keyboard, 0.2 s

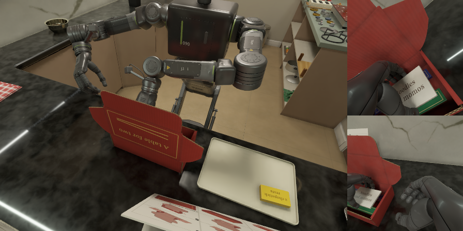R -266 447 595, 60 76 -24, -37 0 -93, 30, tips 15 25 124, 22 69 125, 4 69 125, -12 70 121, -28 72 109. L -103 537 485, 0 100 0, 39 0 92, 74, tips 15 -3 124, 21 -92 125, 3 -92 125, -13 -91 122, -28 -90 109. Base. Camera 621, 3 71 71, 100 -4 0

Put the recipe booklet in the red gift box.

R> x1 L> d1 f30 x15
